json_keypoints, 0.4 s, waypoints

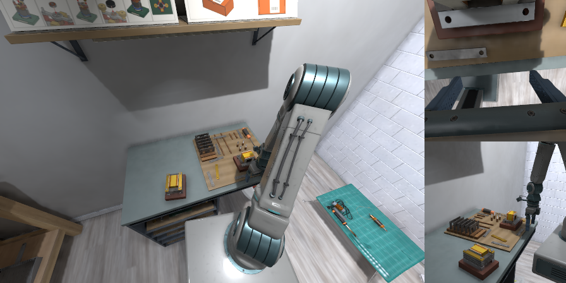R 344 -169 42, 0 0 -100, 13 -99 0, 105. Base. Camera 1 136 749, 67 -11 -73, -17 -99 0
{"arm": {"points": [343.8, -169.4, 162.0, 335.9, -107.0, 42.2, 352.1, -230.6, 41.7]}, "base": [0.0, 0.0, 0.000]}

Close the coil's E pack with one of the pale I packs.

{"arm": {"points": [371.5, -108.6, 174.3, 364.5, -46.3, 54.5, 378.8, -170.2, 54.1]}}
